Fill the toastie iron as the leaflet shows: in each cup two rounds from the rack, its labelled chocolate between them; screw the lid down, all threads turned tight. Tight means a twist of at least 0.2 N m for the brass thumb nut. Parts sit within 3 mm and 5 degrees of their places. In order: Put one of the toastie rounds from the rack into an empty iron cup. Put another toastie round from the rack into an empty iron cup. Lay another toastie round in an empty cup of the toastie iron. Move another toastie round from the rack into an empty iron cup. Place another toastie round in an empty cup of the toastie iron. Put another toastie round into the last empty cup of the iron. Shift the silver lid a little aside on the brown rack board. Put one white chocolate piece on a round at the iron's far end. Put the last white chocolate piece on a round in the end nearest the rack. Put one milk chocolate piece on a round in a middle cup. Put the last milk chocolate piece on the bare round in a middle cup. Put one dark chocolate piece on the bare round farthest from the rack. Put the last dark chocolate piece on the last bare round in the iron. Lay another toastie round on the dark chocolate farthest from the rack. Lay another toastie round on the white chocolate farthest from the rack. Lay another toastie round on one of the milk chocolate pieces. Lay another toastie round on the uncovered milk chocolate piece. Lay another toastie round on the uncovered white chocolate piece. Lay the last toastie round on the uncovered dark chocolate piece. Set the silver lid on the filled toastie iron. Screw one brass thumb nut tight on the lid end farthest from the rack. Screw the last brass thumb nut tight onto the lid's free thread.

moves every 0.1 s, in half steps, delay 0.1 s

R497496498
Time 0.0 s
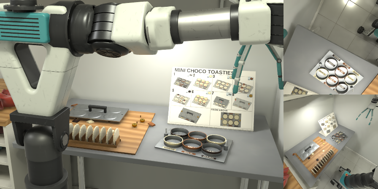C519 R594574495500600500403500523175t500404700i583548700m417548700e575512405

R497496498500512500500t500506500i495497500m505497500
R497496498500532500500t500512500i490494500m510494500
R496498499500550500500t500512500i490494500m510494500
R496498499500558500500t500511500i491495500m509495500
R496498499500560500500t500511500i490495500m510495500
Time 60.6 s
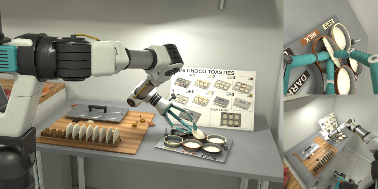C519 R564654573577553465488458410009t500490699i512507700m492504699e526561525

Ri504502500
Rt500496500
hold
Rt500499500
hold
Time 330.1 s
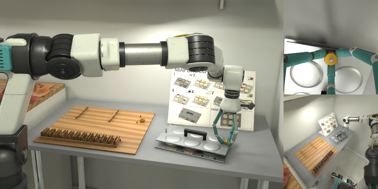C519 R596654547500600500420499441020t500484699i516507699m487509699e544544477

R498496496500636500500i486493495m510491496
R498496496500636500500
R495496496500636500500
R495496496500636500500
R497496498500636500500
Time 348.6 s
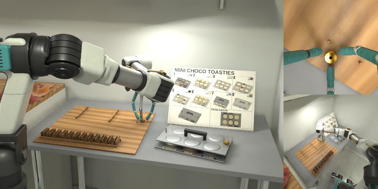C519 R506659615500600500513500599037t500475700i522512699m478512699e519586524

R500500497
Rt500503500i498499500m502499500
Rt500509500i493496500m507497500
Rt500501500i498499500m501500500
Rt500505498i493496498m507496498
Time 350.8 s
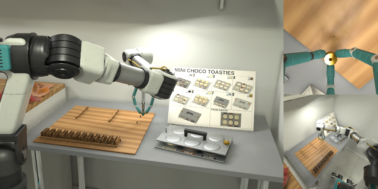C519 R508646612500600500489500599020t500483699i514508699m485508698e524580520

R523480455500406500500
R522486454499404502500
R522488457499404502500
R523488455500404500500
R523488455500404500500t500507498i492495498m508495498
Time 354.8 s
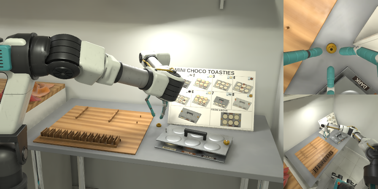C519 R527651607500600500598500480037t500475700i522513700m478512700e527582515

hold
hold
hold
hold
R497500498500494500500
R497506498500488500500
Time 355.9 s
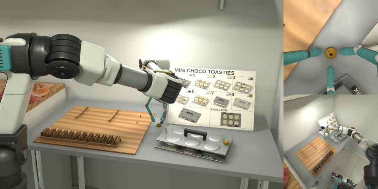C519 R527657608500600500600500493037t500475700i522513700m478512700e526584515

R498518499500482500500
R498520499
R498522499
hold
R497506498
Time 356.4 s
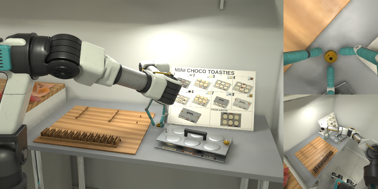C519 R527662608500600499600500502037t500475700i522513700m478512700e525586516

hold
Rt500504500i498498500m503499500
Rt500506500i493495500m508496500
Rt500506500i491494500m505497500
Rt500506500i496497500m504497500
Rt500502500
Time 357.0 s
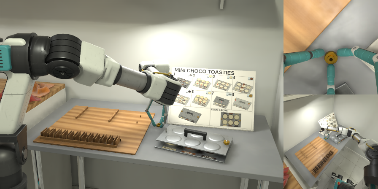C519 R527662608500600500600500502025t500481700i516509700m484510700e525586515

Rt500505498i494497498m507496498
Rt500508497i489494496m512493496
Rt500510496i486492494m515492494
Rm514492495
Ri487493495
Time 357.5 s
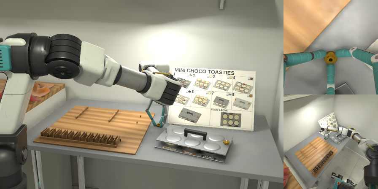C519 R527662608500600499600500502020t500484699i514508699m485509699e525586516

hold
hold
R498488499
R500476497
R500454497
R497438498502500501500
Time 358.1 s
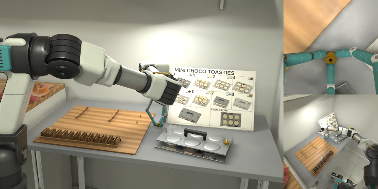C519 R527661608500600499600500502020t500484699i514508699m485509699e525586515

R484432501501502508500
R468438503502504517500
R452460507503506527500
R441478509503506532500
R436494510503508537500
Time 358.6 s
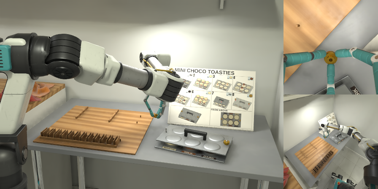C519 R522649609491600501600509500020t500484699i514508699m485509699e526582515

R433498510504508538500e492510504
R433500510503508540500e492510504
R436500510504508538500
R433500510504508538500
R433500510504510538500
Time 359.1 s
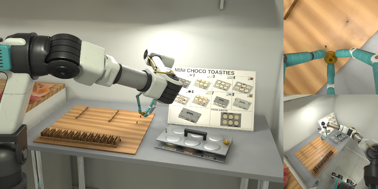C519 R505649612462592505592539495020t500484699i514508699m485509699e525585516

R433500510503510540500
R433502510503510540500
R433504510504508538500
R431506509504508538500
R434508508504508535500
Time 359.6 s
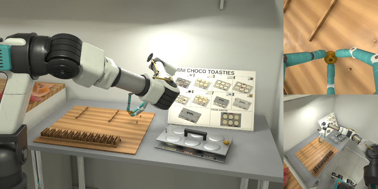C519 R489649615437577511577564490020t500484699i514508699m485509699e522592515

R438516506503508532500
R442524507504506528500
R445528507504506525500
R451530506502506521500
R456526505502504517500
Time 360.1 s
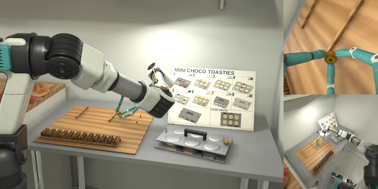C519 R475653618422561516560579489020t500484699i514508699m485509699e517599515

R473516503
R486506499t500508498m515493495
hold
R498498496500500500500
hold
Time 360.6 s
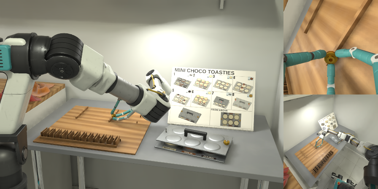C519 R471656619419556518555583489020t500484699i514508699m486509699e515602515

R497498498
R494504498
R491510498
R491512498i486494496m514492495
R493512500
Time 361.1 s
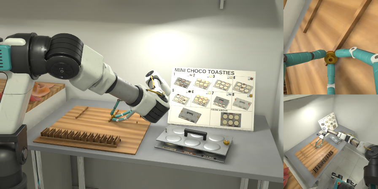C519 R470658619419556518555583489020t500483699i514508699m486509699e514602515

hold
Rt500506498i489495496m510494496
R498496499500500500500t500502500i497498499m504498499
Rt500499500i501500500m500501500
Rt500499500i501501500m499501500
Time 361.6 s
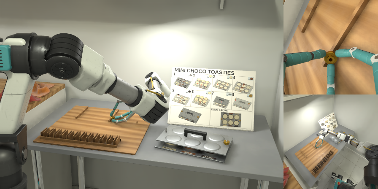C519 R469659619419556518555583488021t500483699i515508699m485509699e514603515

Rt500498500i501501500m499501500
Rt500498500i502501500m498502500
Rt500496500i503502500m496503500
Rt500497500m496503500
Rm496503500
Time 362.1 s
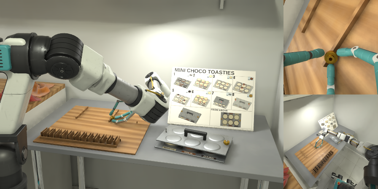C519 R469659619419556518555583488028t500479699i518510699m483510699e514603516

Rm496503501
Ri501501500m497503501
Ri502501500
R498496496m497504501
hold
hold
R497496498i499500500m498504501
Ri499500500
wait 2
R502488497t500496500i504502500m494506501
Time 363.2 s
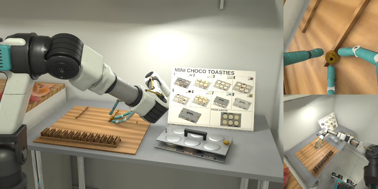C519 R469658619419556518555583488032t500478699i520511699m480512699e514603515

R506482495500500497500m493506501
R505478496497500490500t500496500i503502500m493505500
R501480498496500482500i501501500m498500500
R496482499496500472500m502497499
R494482501493500465500
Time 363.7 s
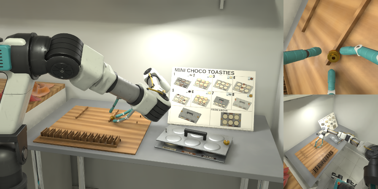C519 R471656619424563516562577487043t500473699i523513699m474516700e516600515

R493482500493500462500m502497500
R493482500491500461500
R491484498491500461500
R488484499491500461500
R490486500493500460500
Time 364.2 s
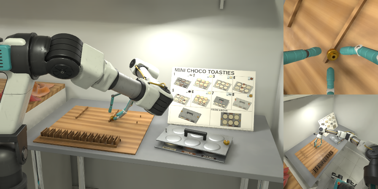C519 R471654619443581512579558483041t500473699i523513699m476513700e518596517

R489486502493500460500
R487488500491500461500
R487488500493500462500
R488490499493500462500
R490490500493500460500
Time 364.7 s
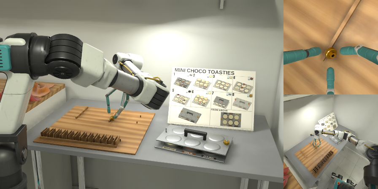C519 R470653619472596506594529480041t500473699i523513699m476513700e514593525

R487492500491500461500
R489492502493500462500
R490492500494500468500
R491492498495500476500
R494494498498500486500
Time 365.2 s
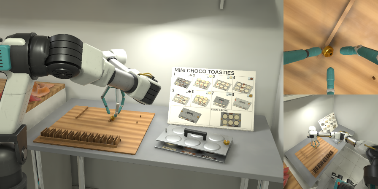C519 R470652619497600501598503479041t500473699i523513699m476513700e506592534

hold
hold
hold
R497510500e499498502
R496522499
R498526499
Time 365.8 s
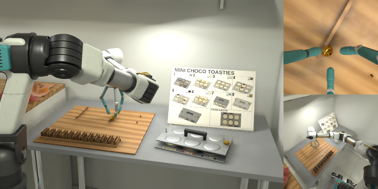C519 R470653619500600500598501479041t500473699i523513699m476513700e506592535

R500522497
R502512497
R505504496
R508498496
R508494496
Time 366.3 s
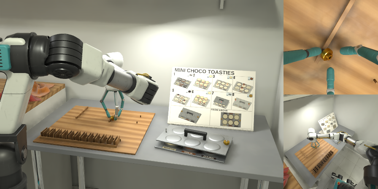C519 R471657619499600500598501479041t500473699i523513699m476513700e506593534

R508494496
R508494496
R508496496
R509496494
R509496494
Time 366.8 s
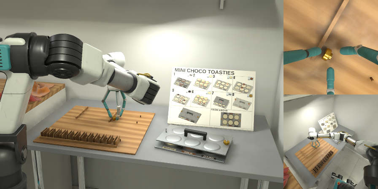C519 R473657619499600500598501479041t500473699i523513699m476513700e507592533

R511496496
R511496496
R512496497
R511494496
R511494496
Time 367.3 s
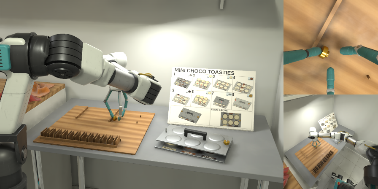C519 R475656618499600500598501479041t500473699i523513699m476513700e509592532

hold
hold
hold
hold
hold
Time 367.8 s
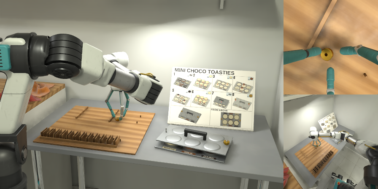C519 R477656618499600500598501479041t500473699i523513699m476513700e509592531

hold
R498496499498458499500i499500500m501500500
R498496499500414500500t500504499i494497498m507497498
R498494499501384498500t500501500i499499500m502499500e514474505
R498496496500374500500t500502500i497498500m503498500
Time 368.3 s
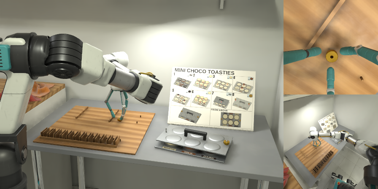C519 R477656618500600500600500500038t500474699i522513699m478513699e509591532

R500494497500372500500t500499501i502501501m498501501
R498494499500372500500
R498494499500372500500
R498494496500372500500
R497494498500372500500e508480503
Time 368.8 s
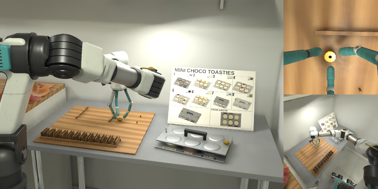C519 R477656618500600500558500581037t500474700i521512699m479512699e512586533

R498494499500372500500
R498494499500370500500
R498494499500370500500
R497494498500372500500e506480505
R497494498500372500500
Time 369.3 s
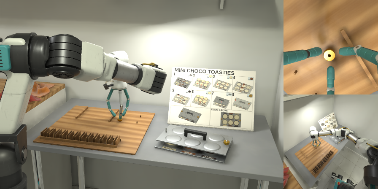C519 R477655618500600500457500590037t500474700i521512699m478512699e514581533

R500494497500372500500
R498496496500372500500
R498494499500372500500
R497494498500370500500
R498494499500370500500e502482504
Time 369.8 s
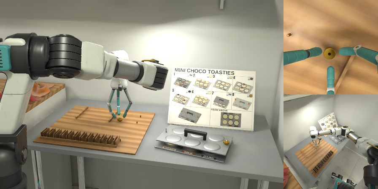C519 R477654618500600500401500516037t500474700i521512699m478512699e515578534

R498494499500372500500
R498494499500372500500
R497496498500372500500
R497494498500372500500
R498494496500372500500
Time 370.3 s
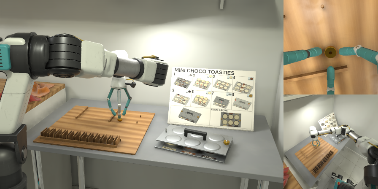C519 R476654618500600500424500435037t500474700i521512699m478512699e515575535

R500494497500370500500
R498494499500378500500e503484502
R498494499502414501500
hold
hold
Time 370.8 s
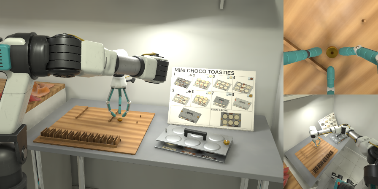C519 R476653618500600500507500400037t500474700i521512699m478512699e516572535

R497498498500496500500
hold
hold
R500498497501494498500
R501500498501488498500
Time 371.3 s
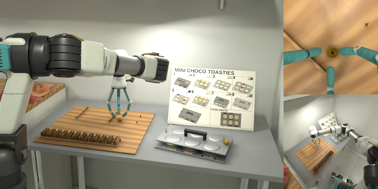C519 R476653618500600500511500401037t500474700i521512699m478512699e516572535

R501504498500482500500
R502506497500480500500
R501506496500478500500
R501506496500478500500
R501506498500478500500
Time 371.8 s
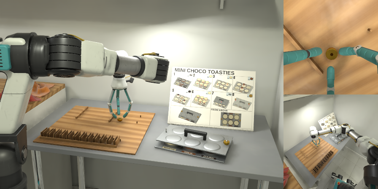C519 R477655618500600500524500403037t500474700i521512699m478512699e516572535

R501510498500480500500
R500518497500486500500
R500524497500492500500
R500518497
R498508499
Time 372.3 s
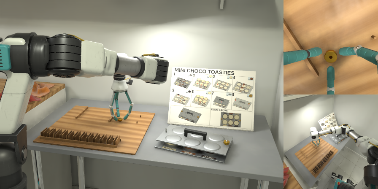C519 R477659618500600500535500406037t500474700i521512699m478512699e516574535

R498500499
Rt500503500i498499500m502499500
Rt500509500i493496500m507496500
Rt500502500i498499500m502499500
Rt500506498i493496498m508496498
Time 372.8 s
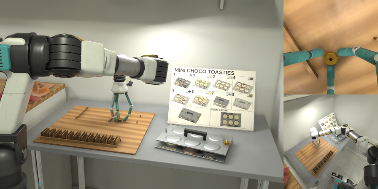C519 R477660618500600500536500407026t500480700i517510699m483510699e515574535

Rt500504500i498499500m503498500
Ri497498501
Rt500499500i499500500m501499500
Rt500503498i493496497m507496497
Rt500507497i488493495m512493495
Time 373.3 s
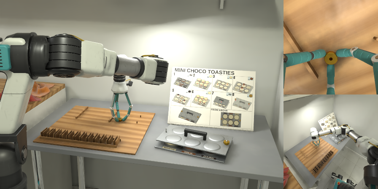C519 R477660618500600500536500407023t500482699i516509699m484509699e516574535

Rt500509497m513493495
Rm512494496
Ri489494496
hold
Ri488494496
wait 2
R498478499
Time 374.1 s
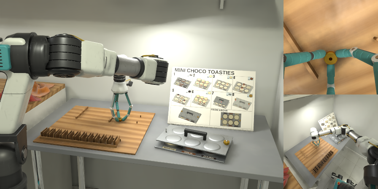C519 R477660618500600500536500407020t500483698i514508698m486508699e515574535

R500458497
R507432490
R521422478500502500500
R545428456500506500500
R572444436500512500500
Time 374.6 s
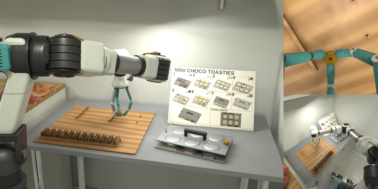C519 R479651617500600500535500406020t500483698i514508698m486508699e518570533

R590462420500514500500
R596474414500514500500
R599480414498514499500
R598482415498514499500
R596486414498514499500
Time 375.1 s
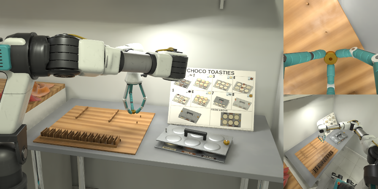C519 R500642599500600500525500403020t500483698i514508698m486508699e534562511

R596488414500514500500
R597490413500514500500
R596492414500514500500
R592504419498512499500
R581516428497512500500
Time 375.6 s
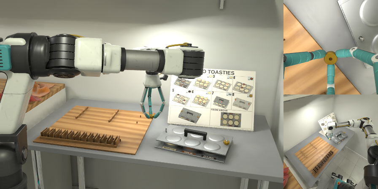C519 R521641580500600500515500401020t500483698i514508698m486508699e542553489

R558528448
R533530469500504500500
R512524487
hold
hold
